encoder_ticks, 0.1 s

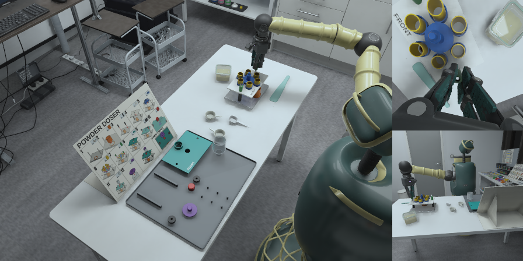R joints 139 71 51 100 -74 -95 -21, 667 -534 140, 1 0 -100, 72 -70 0, 12. Torso joints 386. Base. Camera 160 798 1185, 37 -55 -75, -84 -55 -1
3627,2854,2630,3189,1201,968,1811,12,386,0,0,2048

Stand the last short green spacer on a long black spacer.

3618,2857,2622,3195,1194,984,1812,8,386,0,0,2048
